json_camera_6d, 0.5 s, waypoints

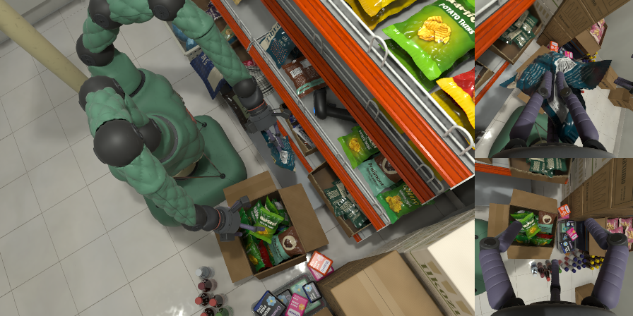R 46 214 1196, 70 19 68, 65 21 -73, 102. L 143 -38 1257, 49 80 35, -9 45 -89, 9. Camera 1860, -17 -30 -94
{"right": {"position": [0.046, 0.214, 1.196], "rotation": [0.280, -0.960, -0.024, 0.652, 0.208, -0.729], "gripper": 0.102}, "left": {"position": [0.143, -0.038, 1.257], "rotation": [0.867, -0.403, -0.293, -0.094, 0.446, -0.890], "gripper": 0.009}}

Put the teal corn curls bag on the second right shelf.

{"right": {"position": [0.030, 0.242, 1.173], "rotation": [0.350, -0.937, 0.019, 0.627, 0.219, -0.748], "gripper": 0.102}, "left": {"position": [0.169, -0.154, 1.230], "rotation": [0.626, -0.607, -0.490, -0.335, 0.358, -0.872], "gripper": 0.005}}
